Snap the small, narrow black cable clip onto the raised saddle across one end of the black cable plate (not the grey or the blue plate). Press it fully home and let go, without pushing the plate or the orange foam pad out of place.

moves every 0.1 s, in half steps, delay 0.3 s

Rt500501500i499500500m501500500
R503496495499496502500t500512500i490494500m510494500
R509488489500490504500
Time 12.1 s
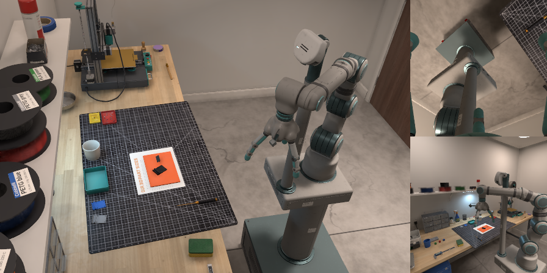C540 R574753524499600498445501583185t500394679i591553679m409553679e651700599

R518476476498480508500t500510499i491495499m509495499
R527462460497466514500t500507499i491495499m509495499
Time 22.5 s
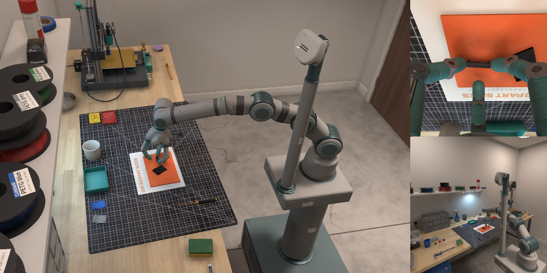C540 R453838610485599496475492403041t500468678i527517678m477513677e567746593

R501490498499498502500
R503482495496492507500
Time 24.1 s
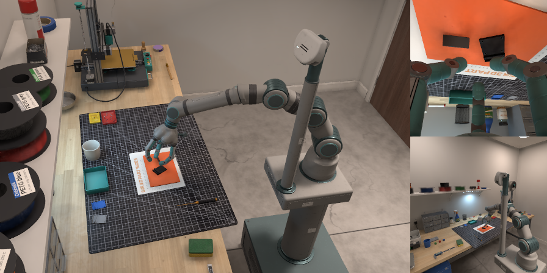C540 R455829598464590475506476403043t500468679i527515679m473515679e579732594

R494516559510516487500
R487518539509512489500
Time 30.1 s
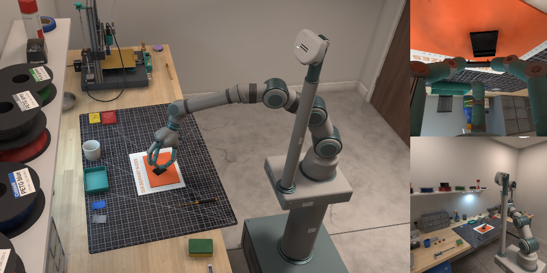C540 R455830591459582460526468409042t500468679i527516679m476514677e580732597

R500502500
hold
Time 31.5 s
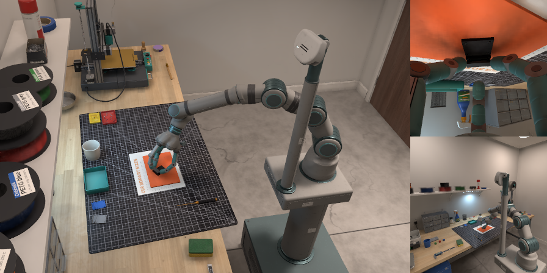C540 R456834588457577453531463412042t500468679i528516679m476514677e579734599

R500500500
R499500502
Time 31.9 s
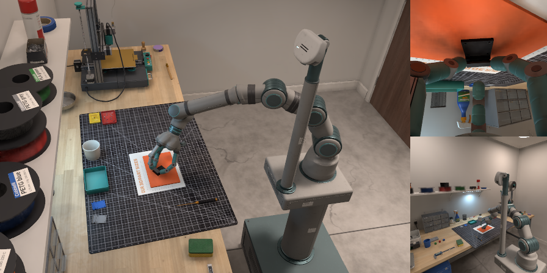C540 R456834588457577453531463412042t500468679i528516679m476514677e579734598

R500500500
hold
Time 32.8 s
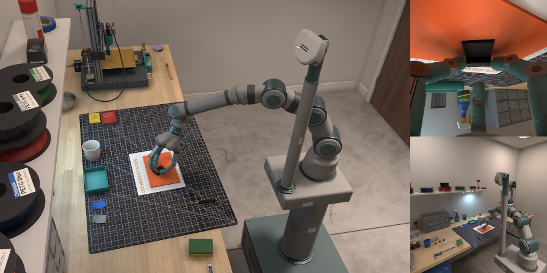C540 R456835588457577453531463412042t500467679i528516679m476514677e578734599

R502486501i502501500m497502501
R502492501m497502502
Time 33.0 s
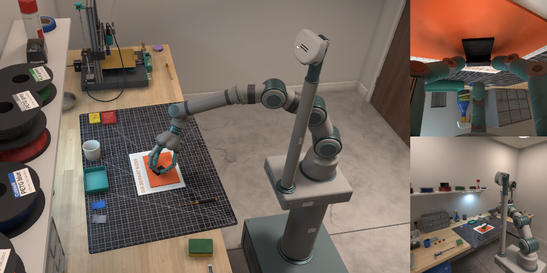C540 R456833588457577453531463412047t500465679i530517679m475515677e579734599

Rm496502502
hold
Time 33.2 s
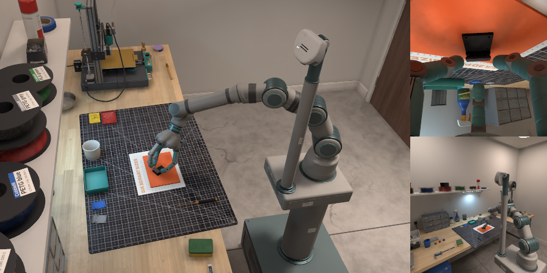C540 R456832588457577453531463412050t500463679i532518679m473516677e579733598

hold
R498502496505500496500t500498500i501501500m498501500
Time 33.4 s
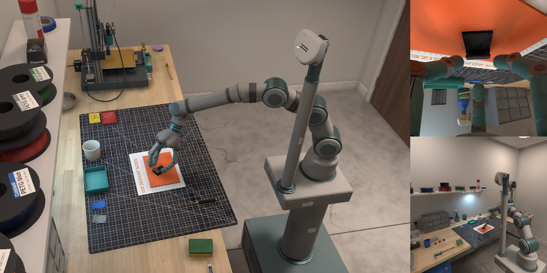C540 R456831589457577453531463412053t500463679i532518679m471517678e580733598

R495504493510500494500
R493506492515500495500t500499500m498501500
R493508492516500493500
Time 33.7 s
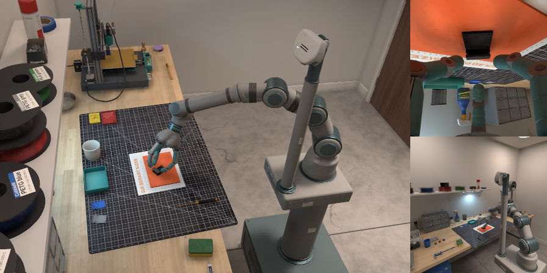C540 R456831589457577453531463412054t500463679i532518679m469518679e580733598

R495510493513498494500
R498510496509500496500
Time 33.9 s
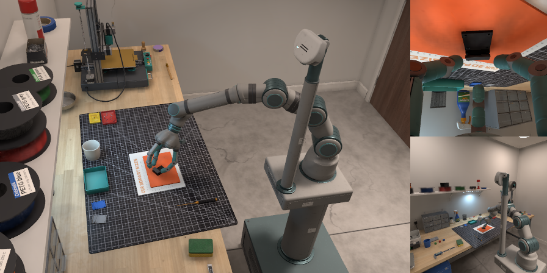C540 R456832588459580455530466411056t500462679i533519679m468519679e579733597

R499508497505500498500
hold
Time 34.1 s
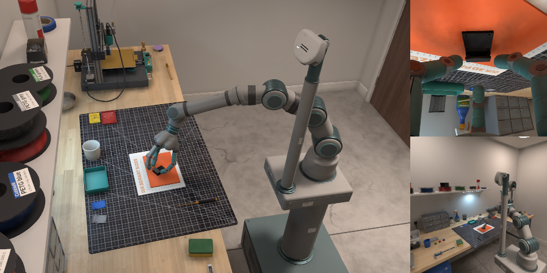C540 R455833587462583460529470409058t500461679i533519679m467519679e578733595

R500502500
hold
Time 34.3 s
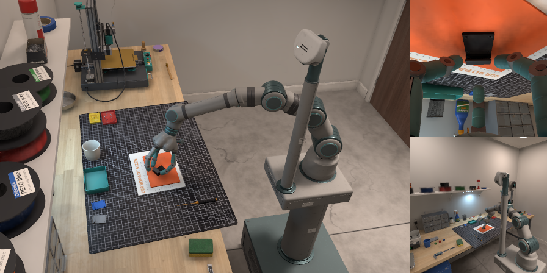C540 R455834587463585463529473408058t500461679i533519679m467519679e577734594

hold
hold
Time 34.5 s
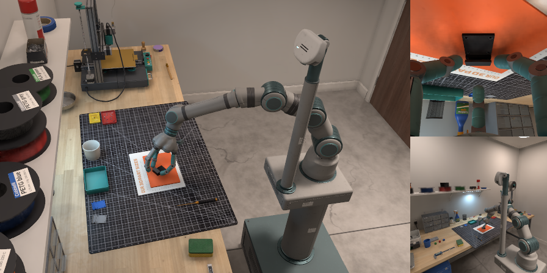C540 R455834587463586464529474408058t500461679i533519679m467519679e577734594

Rt500506500i495497500m504498500
hold
Rt500506500i495497500m504498500
Ri497498500m504498500
Rt500503499i495497498m503498499
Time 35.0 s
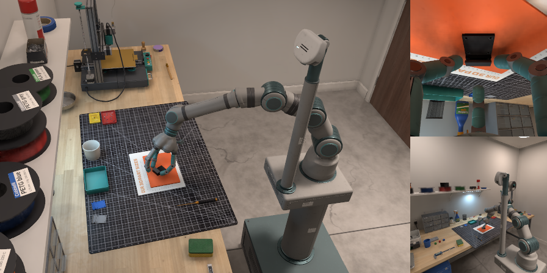C540 R454835587463586464529474408055t500463679i532518679m467519679e577734594

Rt500504498i494496497m504498498
Rt500506498i493495497m504497498
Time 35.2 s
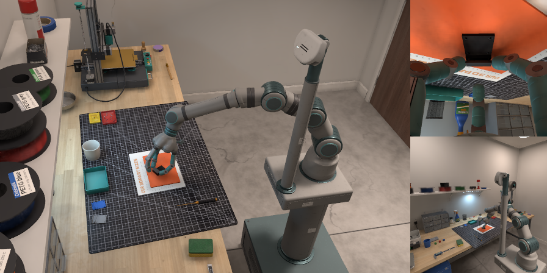C540 R454835587463586464529474408049t500466679i530517679m470517679e577734594

hold
Ri495494498
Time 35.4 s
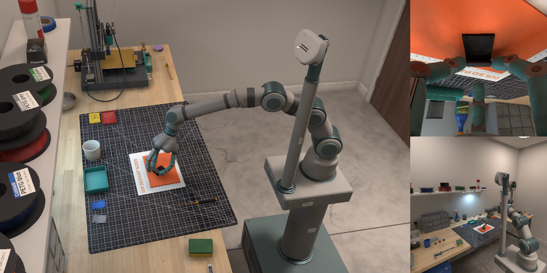C540 R455835587463586464529474408046t500467679i529517680m472516679e577734594

Rm501500500
hold
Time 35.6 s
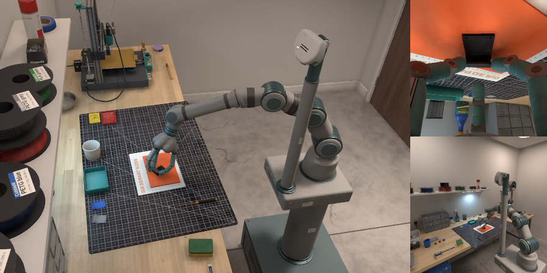C540 R455835587463586464529474408042t500468679i527517679m475514677e577734594

hold
hold
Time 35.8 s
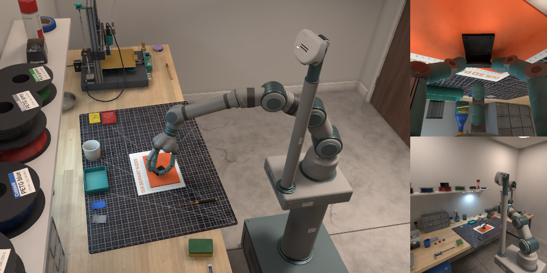C540 R455835587463586464529474408042t500468679i527518679m476513677e577734594

hold
R502498504495500509500i496492497
R506498506491498516500
R506496506487498518500
R505498503488498516500
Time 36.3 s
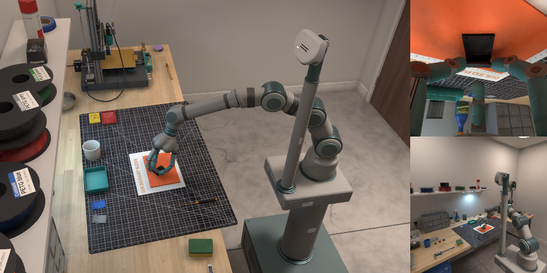C540 R455835587463586464529474408041t500468679i527518679m476514677e577734594

R504498505494498510500
hold
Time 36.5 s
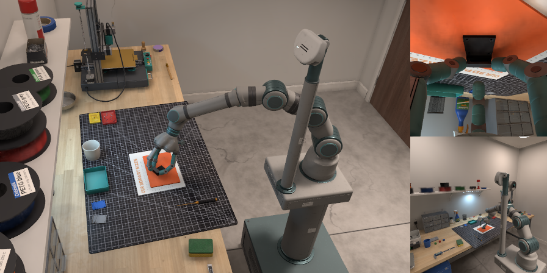C540 R455834587458582461531472409042t500468679i527517679m476514677e579733595

hold
hold
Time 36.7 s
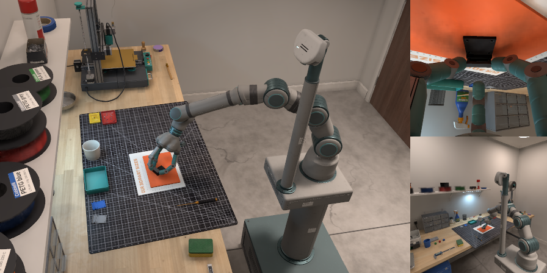C540 R455834587454577457534471411042t500468679i527517679m476514677e581732597

R498500499497500498500
R498502499
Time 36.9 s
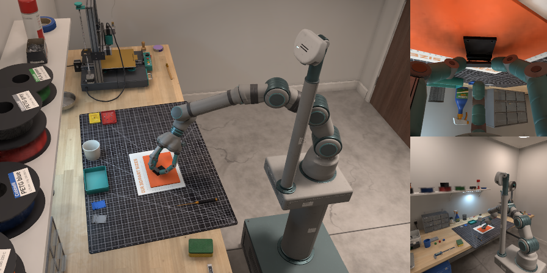C540 R456834588453576456535470411042t500468679i527517679m476514677e581732597

R500504500497500498500
R500504500
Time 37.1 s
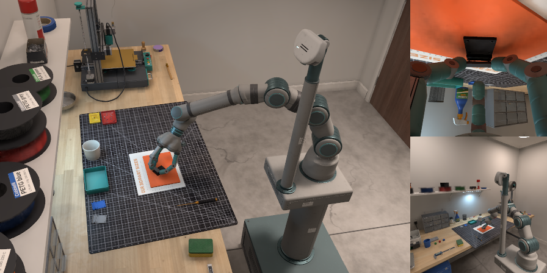C540 R455834588453576456535470411042t500468679i527517679m476514677e581732597

hold
R499500502
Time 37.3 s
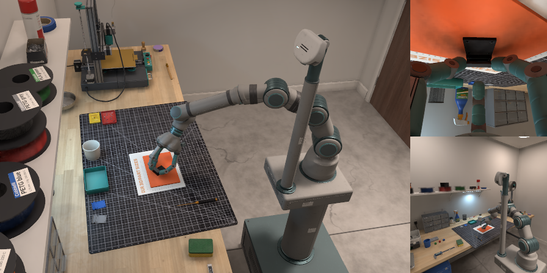C540 R455834587453576455534468412042t500468679i527517679m476514677e580733597

R500500500
R501500498
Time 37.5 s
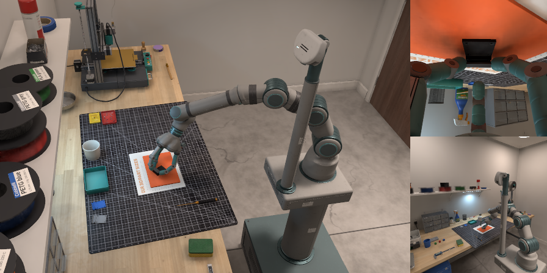C540 R455835587454576454534468412042t500468679i527517679m476514677e580733598

hold
R498500499
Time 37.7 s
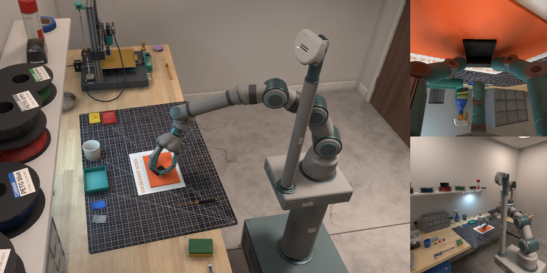C540 R455835588454576454534468412042t500468679i527517679m476514677e580733598

hold
R500502500
